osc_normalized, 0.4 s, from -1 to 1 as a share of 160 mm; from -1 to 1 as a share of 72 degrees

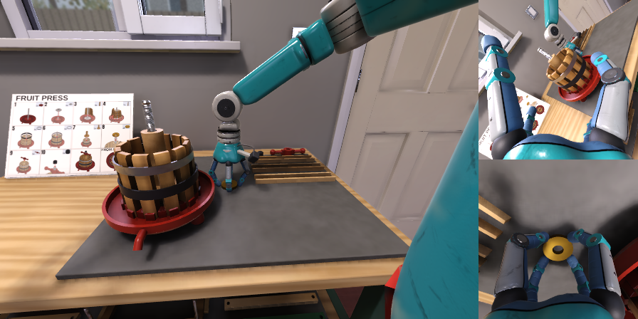R 474 -371 24, 0 1 -100, 72 70 1, 44, tips 0 -28 123, 28 0 123, 0 30 124, -31 0 123. L 457 12 216, 13 -98 -13, -99 -12 -8, 120, tips 0 67 123, 93 0 112, 0 -66 123, -93 0 112. Base. Head -46 24. Camera 141 -66 298, 63 -66 -41, -72 -70 0

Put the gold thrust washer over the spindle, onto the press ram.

[-0.001, 0.004, 0.017, 0.000, 0.000, 0.000, 0.58, 0.000, 0.050, -0.019, -0.069, 0.000, -0.026, 0.000, -0.073, -0.033, 0.072, 0.000, -0.022, 0.000, 0.000, 0.000, 0.000, 0.000, 0.000, -0.90, 0.000, 0.000, 0.000, 0.000, 0.000, 0.000, 0.000, 0.000, 0.000, 0.000, 0.000, 0.000, 0.000, 0.000, 0.000, 0.000, 0.000]
